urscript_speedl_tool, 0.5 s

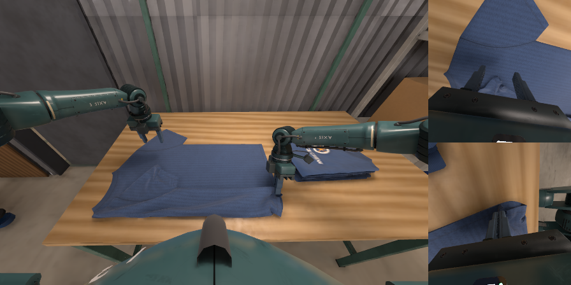R 235 499 277, 0 89 -45, 1 -45 -89, 2. L -261 416 465, 0 100 9, 100 0 1, 60. Base. Head 0 43. Camera 1329, 0 68 73, 100 0 0

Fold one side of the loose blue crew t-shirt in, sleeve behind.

speedl(in_tool([0.010, -0.007, 0.000, -0.25, 0.01, 0.00]), a=5) # right
rq_move(255) # right
speedl(in_tool([0.000, 0.000, 0.000, 0.00, 0.00, 0.00]), a=5) # left
rq_move(117) # left
set_base([0.000, 0.000, 0.000])
set_head([0.00, 0.00])
